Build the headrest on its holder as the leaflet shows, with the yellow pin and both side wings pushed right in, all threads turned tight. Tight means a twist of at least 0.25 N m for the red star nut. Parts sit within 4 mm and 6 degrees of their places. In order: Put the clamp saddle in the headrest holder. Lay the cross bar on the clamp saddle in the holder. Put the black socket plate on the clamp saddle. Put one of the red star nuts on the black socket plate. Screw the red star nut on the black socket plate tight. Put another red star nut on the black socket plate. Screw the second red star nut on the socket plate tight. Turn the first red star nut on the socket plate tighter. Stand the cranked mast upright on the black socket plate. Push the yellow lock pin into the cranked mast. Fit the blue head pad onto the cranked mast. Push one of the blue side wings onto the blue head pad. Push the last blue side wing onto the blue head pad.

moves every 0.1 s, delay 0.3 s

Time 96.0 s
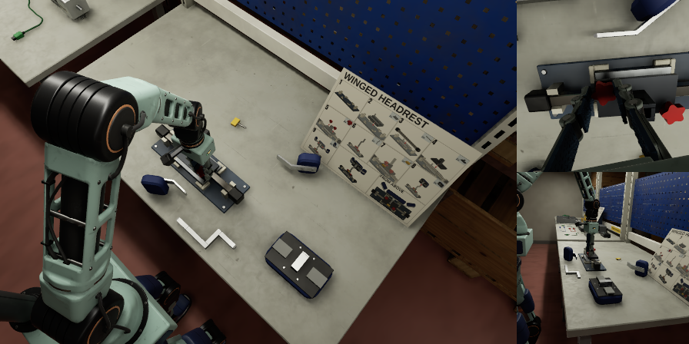C564 R457724361499600499414500552033e447584310

R500500500501447500500
R500500499500447500500
R500500500500446500500
R500500501500446501500
R500500500500447501500
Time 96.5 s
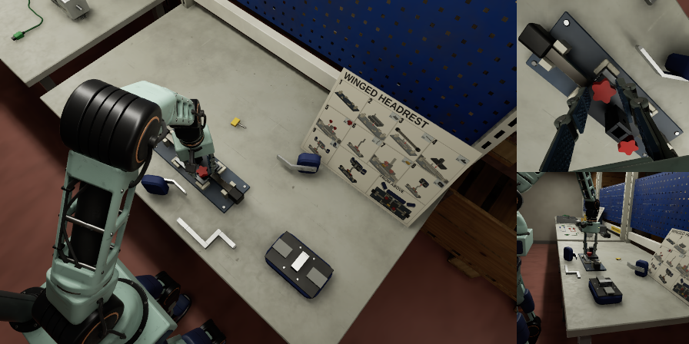C564 R457724362500600500409500459043e456585307

R500500499501455500488
R500500500500493500500
R501501501500532500500
R501501502500551500500
R501500502500555499500
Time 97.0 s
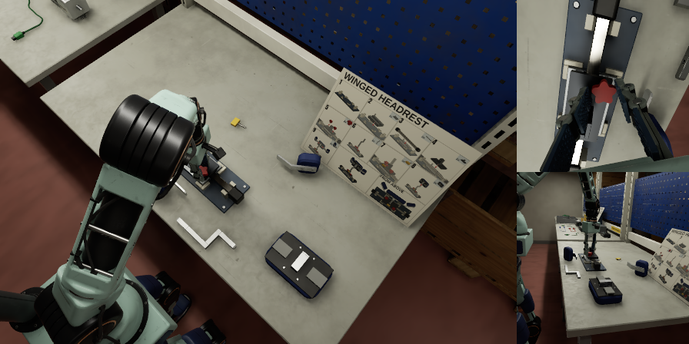C564 R457724361500600500483500401036e466588304

R501500502500556499494
R501501502500556499500
R502501502500556499500
R502501501500556499500
R502501501500556499500
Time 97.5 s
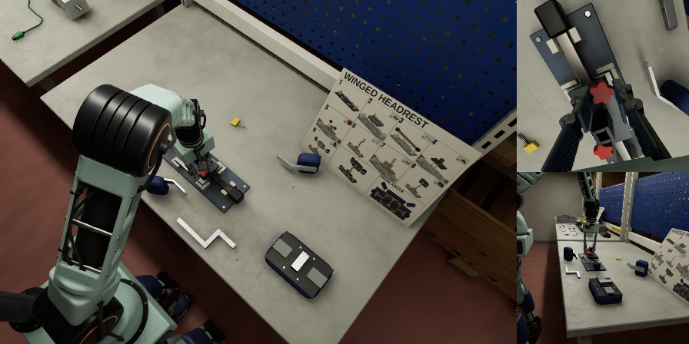C564 R457724361499600499417499445033e458586306

R502500501499548499510
R502500501500509499508
R501500500500469499500
R501500501500451500500e518503495
R502500501500447500500
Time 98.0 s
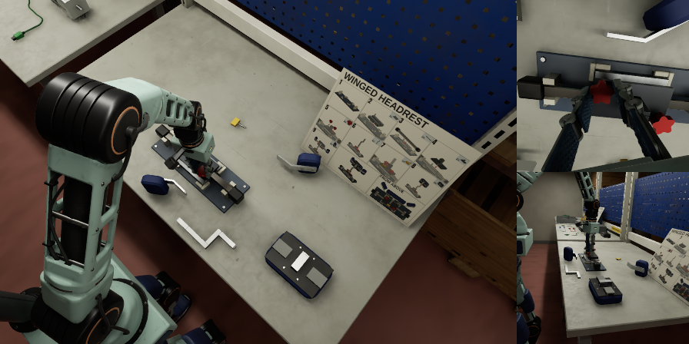C564 R457724362499600500409499541033e448584309

R502500501501446500500
R501500500501446500500
R499500499500446500500
R499500500500446500500
R500500501501447501500
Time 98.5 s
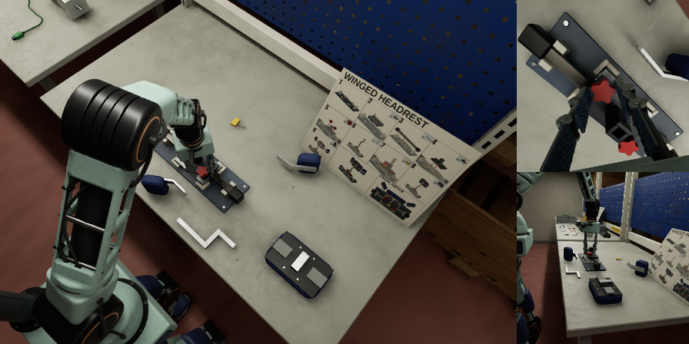C564 R457724362500600500409500459041e456585307

R501500500500455501488
R501500500500492500500
R499501500500533500500
R499500502501551499500
R499500503500555499500
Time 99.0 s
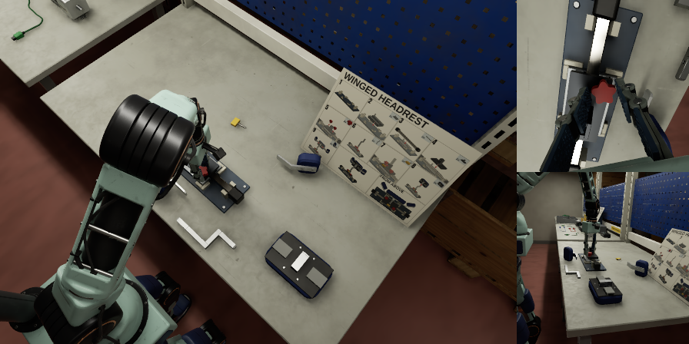C564 R457724362500600499484499401039e466589304

R500500503500556500494
R500500503501555500500
R500500503500555499500
R501500503500556499500
R501500503500555499500
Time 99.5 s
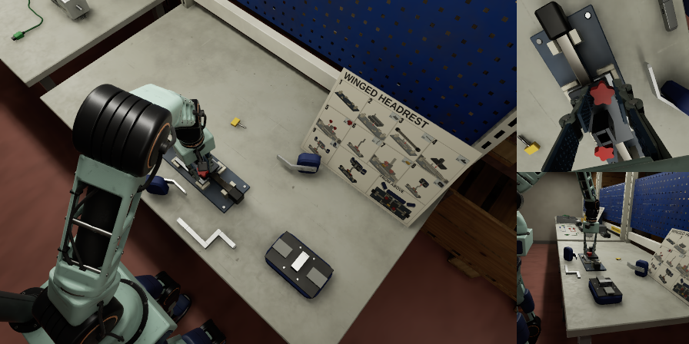C564 R457724361499600499411499454033e456585307

R501500503501548499510
R502500502501510499508
R502500502501469499500e512502496
R501500500500450500500
R500500500500448500500
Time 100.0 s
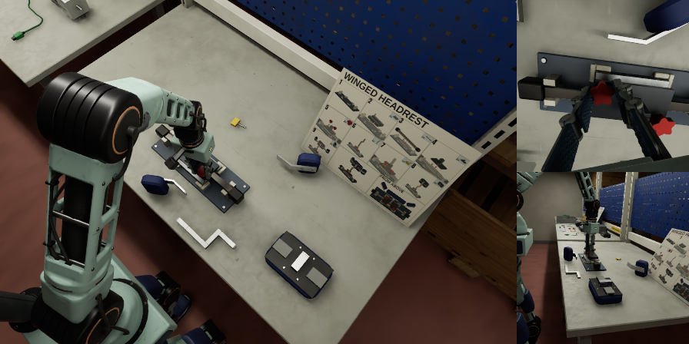C564 R457724361499600500409499541036e448584310

R500500501501447500500
R500500500501447500500
R500500499500446500500
R500500500500447500500
R500500501500447500500
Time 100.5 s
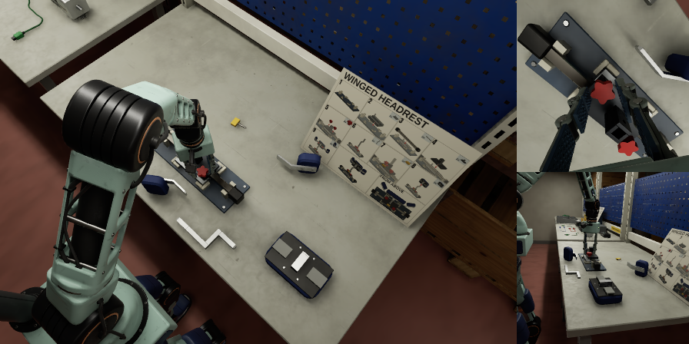C564 R457724362500600500409500459041e457586307

R500500500500454500488
R500500500500493500500
R499501500500533501500
R499500501500551500500
R499500501500554500500
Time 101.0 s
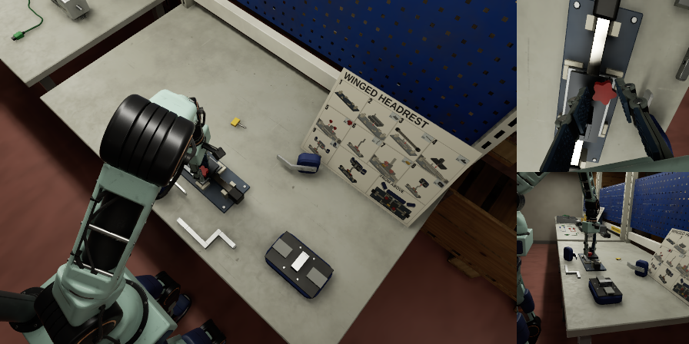C564 R457724362500600500484500401041e466589304

R499500501500555500493
R499500501500555500504
R499500502500555500500
R499500502499554500500
R500500502499554500500
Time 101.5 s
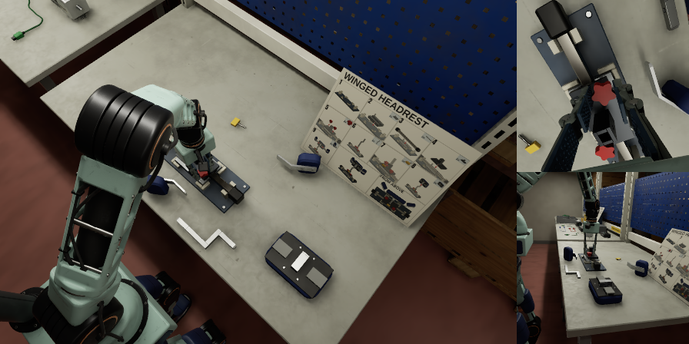C564 R457724361499600500416499446033e458586306

R500500502500548499510
R500500502501509499507
R500500500500468500500
R501500500500449500500
R500500500500446500500
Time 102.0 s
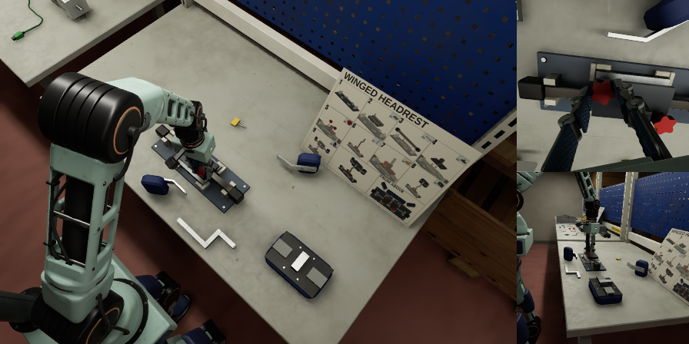C564 R457724362500600500409500541040e448584310

R499500500500447500500
R500500500501447500500e522506492
R501500500501447501500
R501500500500447501500
R500500500500447500500
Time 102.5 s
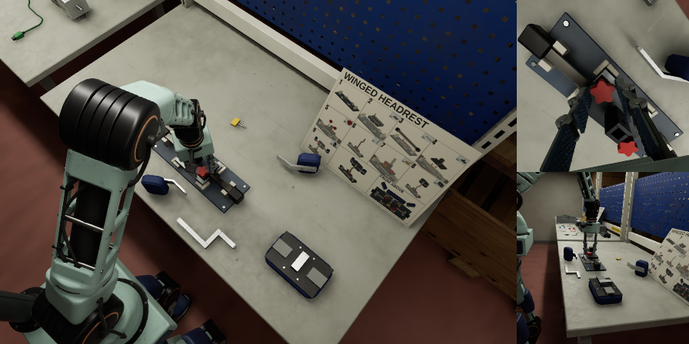C564 R457724362500600499409500459041e456585308

R500500500500451500500
R500500500500470500500
R500501500501490500500
hold
R500500500500500500500
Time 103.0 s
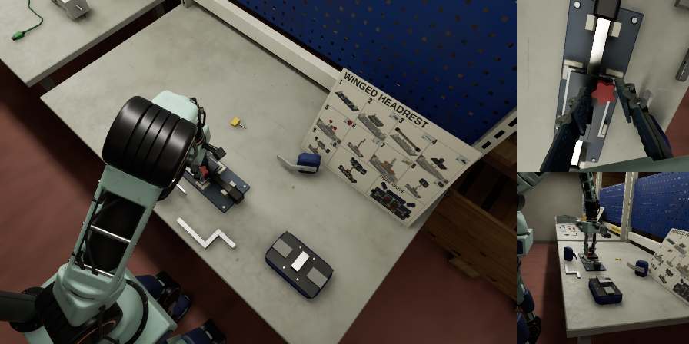C564 R457724362500600499486499401041e467589304

hold
hold
R500500500500523500488
R500499500500546500500
R499499500500554500500
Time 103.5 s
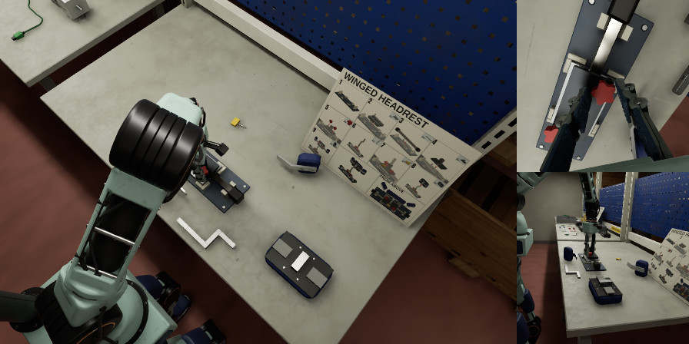C564 R457724362500600500496500400041e468590303

R499500500499554500500
R499500500499553500500
R499500500500554500500
R499500501500554500494
R499500501499554500500
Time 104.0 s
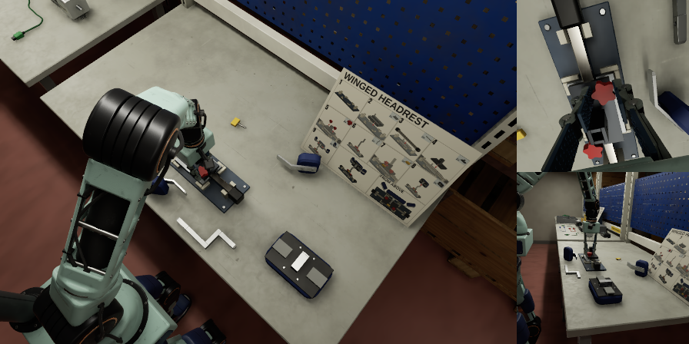C564 R457724362500600500428500430033e460587306

R499500501499553500500
R499500502500546500510
R499500502500507500508
R500500501500468500500
R501500499500450500500
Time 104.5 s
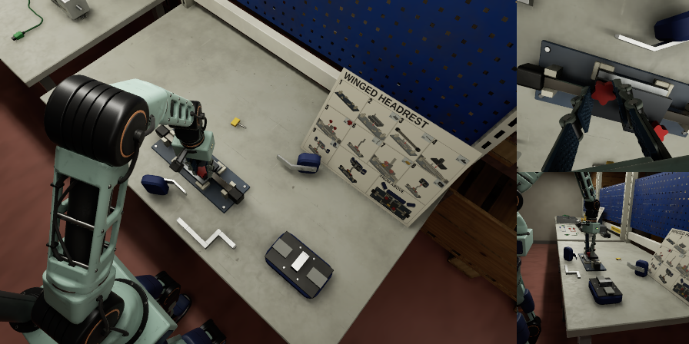C564 R457724361500600499406500534033e448584309

R500500499500446500500
R500500500501445500500
R500500500501447501500
R500500500500446500500
R500500500500447500500
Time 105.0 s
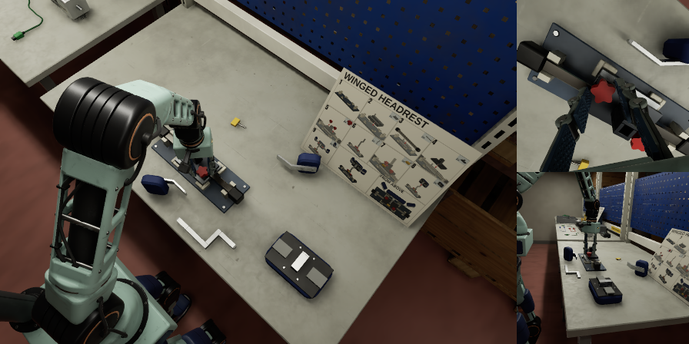C564 R457724362500600499402500478041e454585308

R500500500500447500500
R501500500500455500488
R500500500500493500500
R500501500500533500500
R499500502501551500500
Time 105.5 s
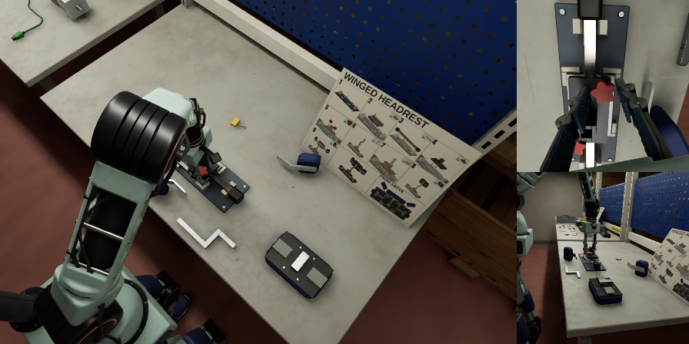C564 R457724362500600500477500403041e466589304

R499500503500554500500e484495506
R500500503500555500494
R500500503500555499500
R500500503500555499500
R501500503500556499500
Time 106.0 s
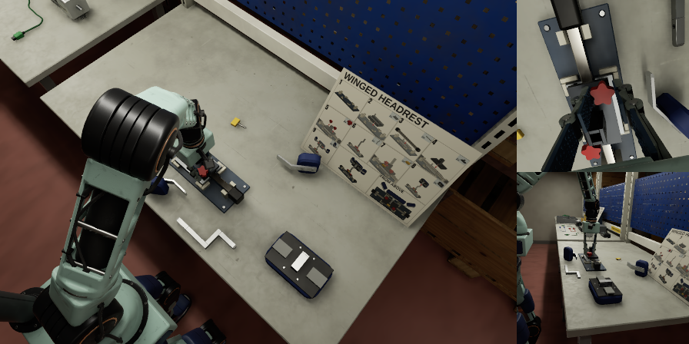C564 R457724361499600499422499438033e458586306

R501501503501555499500
R502500503501549499510
R502500503500510499508
R502500502500469499500
R501500499501451500500
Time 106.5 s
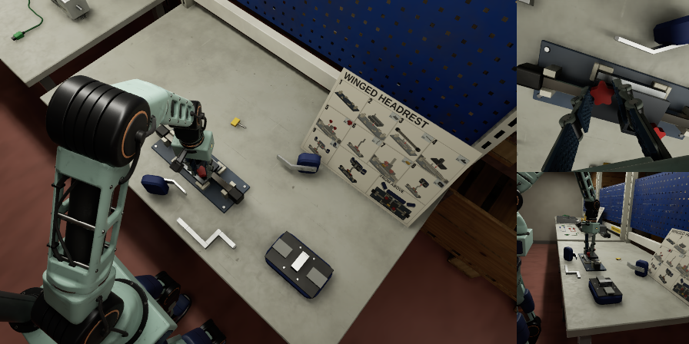C564 R457724361499600499405499533033e449584309

R500500499501446500500
R500500500501447500500
R499500501500447500500
R500500500500447500500
R500500500500447500500
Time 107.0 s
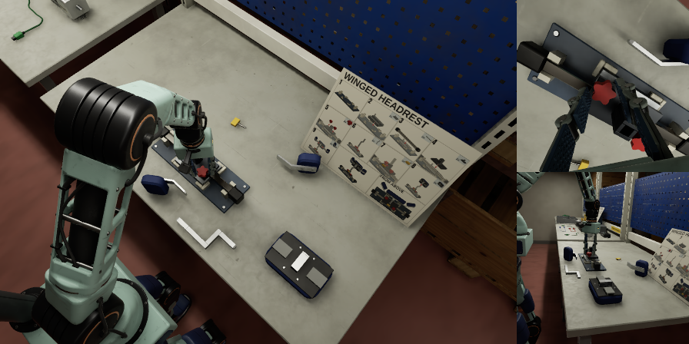C564 R457724361500600500402500478041e454585308

R500500500500447500500
R500500500501454501488e520508493
R500500500501491501500
R500501499500534500500
R499500500499551499500
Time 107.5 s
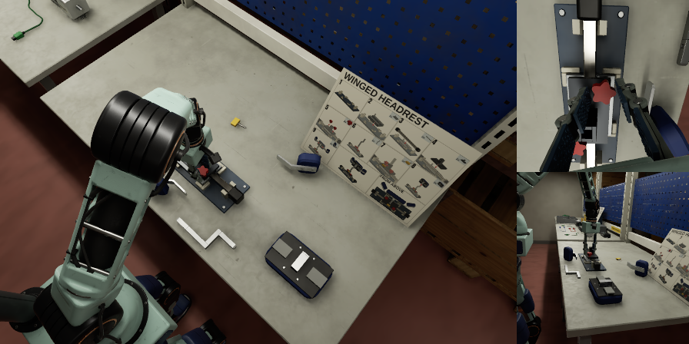C564 R457724362500600500477500403041e466589304

R499500501499554500500
R500500501500555500493
R500500501500554500504
R500500501500554500500
R500500502499554500500
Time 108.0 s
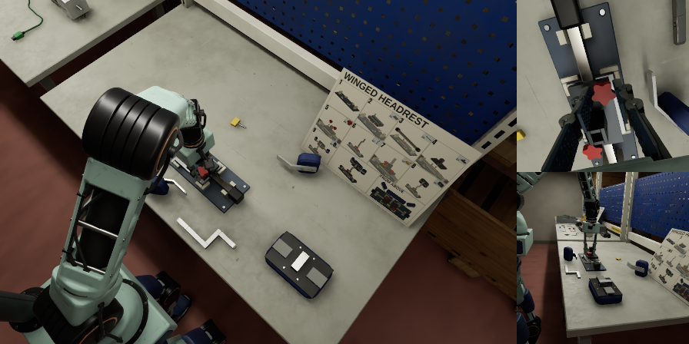C564 R457724361500600500428499431034e460587306

R500500502499553500500
R500500502500547500510
R500500502501508499507
R500500500500468499500
R501500499500449500500
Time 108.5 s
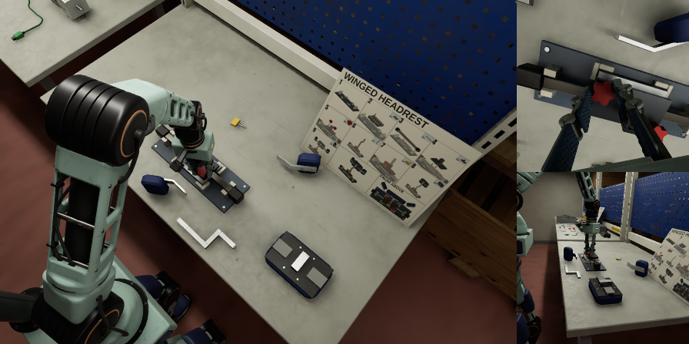C564 R457724361499600499406499534035e449584310

R501500500500446500500
R500500500500446500500e522505493
R499500500500446500500
R501500500500447501500
R500500500500446501500
